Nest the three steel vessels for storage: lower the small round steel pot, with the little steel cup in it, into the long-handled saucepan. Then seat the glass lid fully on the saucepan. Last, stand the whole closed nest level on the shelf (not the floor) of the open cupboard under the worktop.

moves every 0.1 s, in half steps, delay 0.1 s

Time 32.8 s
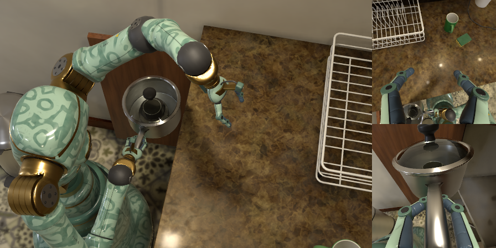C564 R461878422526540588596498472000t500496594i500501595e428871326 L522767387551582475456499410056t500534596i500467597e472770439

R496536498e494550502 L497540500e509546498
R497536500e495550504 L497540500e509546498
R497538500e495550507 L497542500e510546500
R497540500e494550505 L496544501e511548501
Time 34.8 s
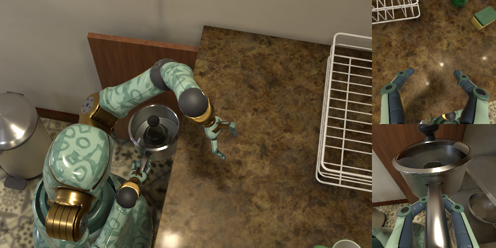C564 R461923422526540588596499472000t500496594i500501595e420928333 L522812387551582474456499410056t500534596i500467597e481819441

Re497498500 L497500500
hold
Ri500468453
hold
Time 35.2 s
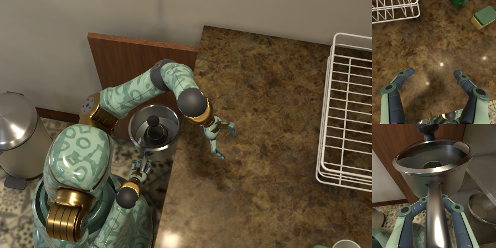C564 R461924422526540588596498472000t500496594i500501595e419928334 L521812387551582474456499410056t500534596i500467597e482819441

Re517494489
Re544484472
Re573474453
Re601460441
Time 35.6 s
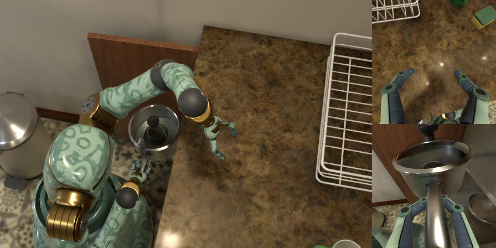C564 R461924422526540588596498472000t500496594i500501595e419928334 L521812387551582474456499410056t500534596i500467597e482819441

Re603460439
Re604458438
Re606458437
R497494500506500498500e606456440
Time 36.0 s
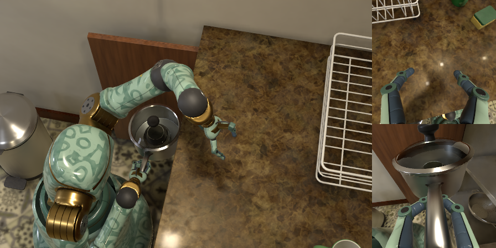C564 R461924422526540588596498472000t500496594i500501595e419928334 L522812387551582474456499410056t500534596i500467597e482819441

R506494501506504498500e708398407
R519498498507508499500
R538498502508514501500
R556496511507522499500
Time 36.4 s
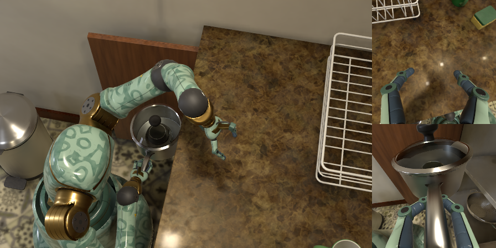C564 R463924423529540587595498469000t500496594i500500595e445916324 L522813387551582475456499410056t500534596i500467597e482819441

R573494513507530499500i500468454
R583496513507534499500
R587496512506536498500e510512546
R586496510506536498500e511508548
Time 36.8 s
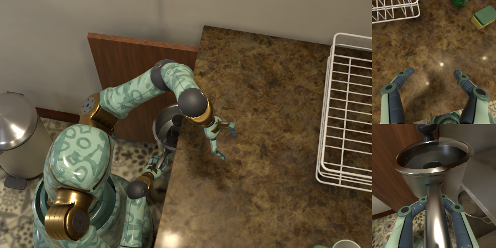C564 R479924425545540580587500450000t500496595i500500595e446919331 L522812387551582474456499410056t500534596i500467597e482819441

R583496507507536496500e506510552
R581496504506536495500e503512554
R578496501506536495500e504508556
R577496499506536495500e503504557
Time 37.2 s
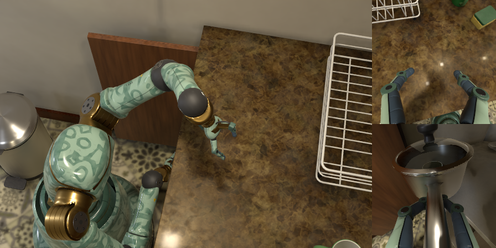C564 R498925428565541565571501429000t500496595i500500595e449921342 L522812387551582474456499410056t500534596i500467597e482819441

R573496497505536496500
R571496496503536495500
R570496494505536493500
R566494492505536493500e516486557
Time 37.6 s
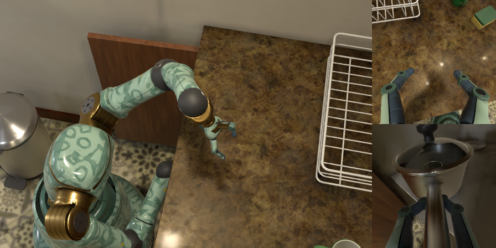C564 R515926427579541545549501413000t500496595i500500595e450921354 L522812387551582474456499410056t500534596i500467597e482819442

R561494492503536495500e520480553
R556496493502534493500e526476548
R546502493502530493500e523476541
R533504493502522493500e517482533
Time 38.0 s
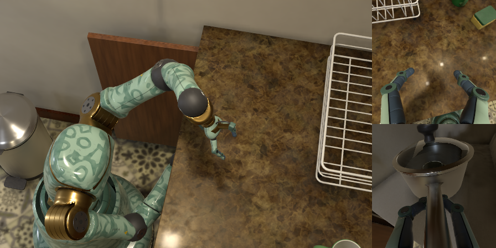C564 R530927426588542523524502403000t500496595i500500595e454917366 L522812387551582474456499410056t500534596i500467597e482819442

R519510495502514496500e507488525
R509516495500506497500e504494515
R500518497500502503500
R499514498499500508500
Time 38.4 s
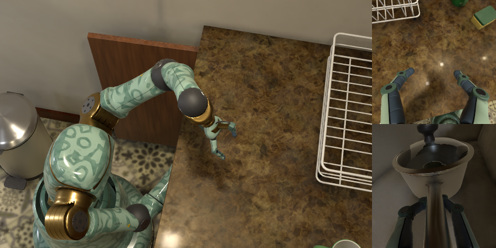C564 R535931425589543512513502401000t500496595i500500595e456914371 L522812387551582474456499410056t500534596i500467597e482819442

R497514497497500513500
R497514497496500514500t500524481i500468456
R499510498497500513500t500526479i500469459
R499510498495500512500t500527476i500470465
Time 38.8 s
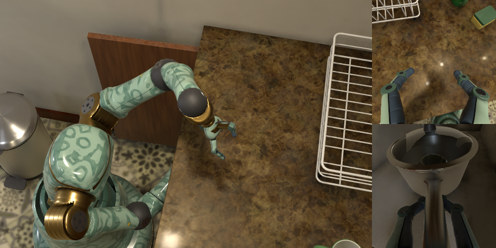C564 R535934425585552511512502401000t500494595i500498593e457913373 L521812387551582474456499410056t500534596i500467597e482819442

hold
Ri500470464
hold
hold
Rt500525479i500471468
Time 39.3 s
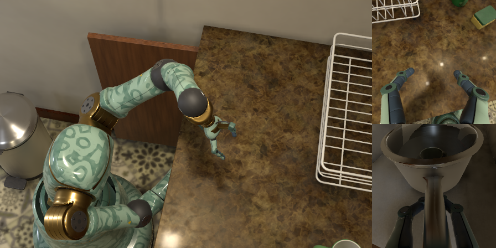C564 R535935425582557510512500401000t500495595i500499594e457912374 L522812387551582474456499410056t500534596i500467597e482819442

Rt500511492i500486488
Rt500488500i500512501
Rt500478501i500528503
hold
Rt500488501
Rt500497500i500508500
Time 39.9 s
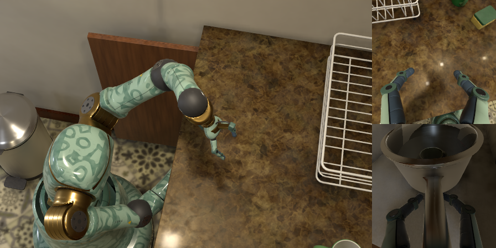C564 R535935425582557510512500401031t500476596i500519597e457912374 L522812387551582474456499410056t500534596i500467597e482819442

hold
R499498498i500501500
R499490498
R493480498
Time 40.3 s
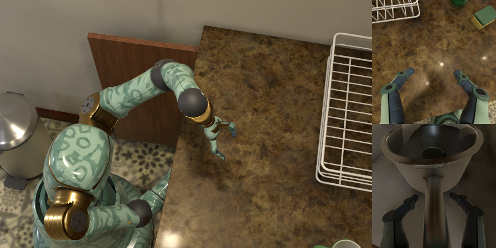C564 R535935425582557510512500401042t500473596i500526597e457912374 L522812387551582474456499410056t500534596i500467597e482819442

R485466497t500501500i500499500
R473458496500498497500t500489500i500511500
R458456493500496497500t500486500i500514500
R441458491502494496500e482526471
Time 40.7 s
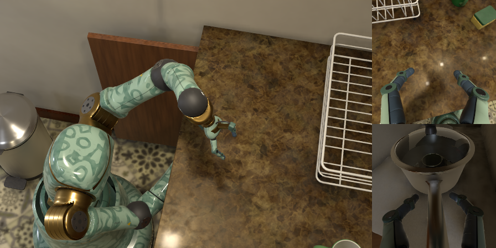C564 R532929424582556510513500401046t500471596i500528597e456913372 L522812387551582474456499410056t500534596i500467597e482819442

R426464491502492493500e474530465
R414470490502490493500e464532465
R409472489502490493500e459532469
R407474488501490492500e460528470
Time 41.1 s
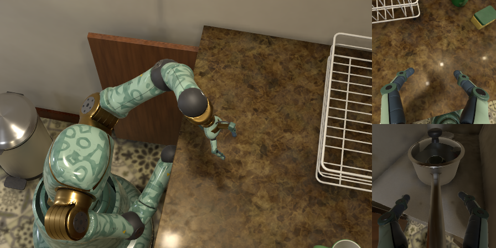C564 R517921423584553516519500402069t500460596i500540597e450920365 L521812387551582474456499410056t500534596i500467597e482819442

R407474488501490492500e462524472
R414476490501492494500e464520475
R426478491501492494500e469514481
R441482491501494494500e476510483
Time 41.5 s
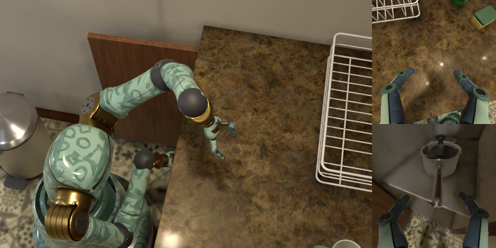C564 R497916420585548523526500403069t500460596i500540597e441926359 L521812387551582474456499410056t500534596i500467597e482819441

R459490494500496497500
R477494498502498499500
hold
R497498500
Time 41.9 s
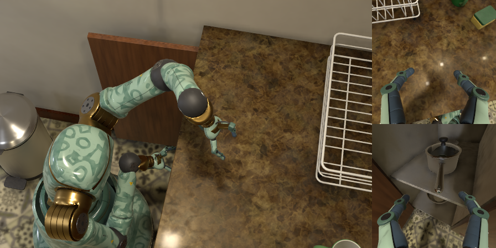C564 R488913419585546526529500404069t500460596i500540597e437927357 L522812387551582474456499410056t500534596i500467597e482819442

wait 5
R498498501
hold
R500500500
hold
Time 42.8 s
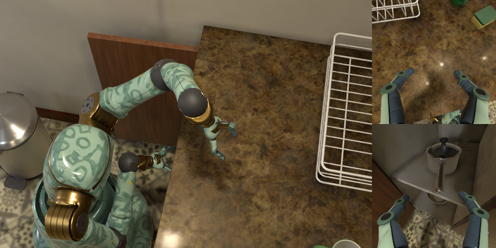C564 R488913419585545526529500404069t500460596i500540597e437927357 L522812387551582474456499410056t500534596i500467597e482819442

hold
hold
R497498500
hold
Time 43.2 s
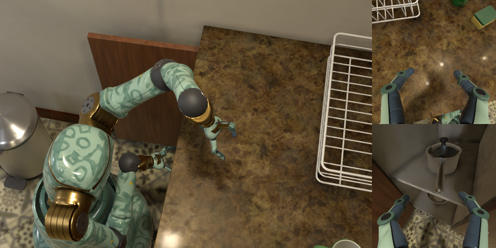C564 R488913419585545526529500404069t500460596i500540597e437927357 L522812387551582474456499410056t500534596i500467597e482819442

hold
hold
hold
hold
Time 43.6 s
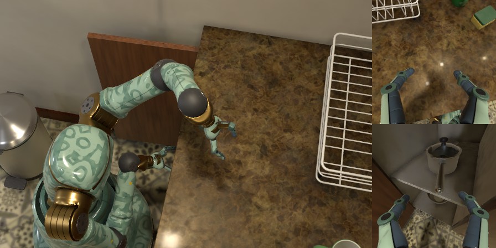C564 R488913419585545526529500404069t500460596i500540597e437927357 L522812387551582474456499410056t500534596i500467597e482819442

done
